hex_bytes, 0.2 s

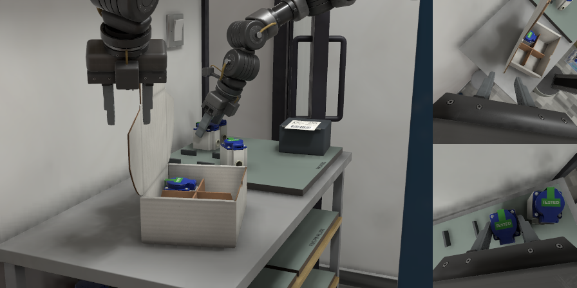R -28 353 1576, -43 87 25, 49 0 87, 53. L -134 178 900, -7 90 43, 99 1 14, 42. Base. Camera 424, 0 24 97, 100 0 0

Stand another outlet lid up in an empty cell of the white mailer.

89C7FD6F08008008009328008008008008008009D7800800800
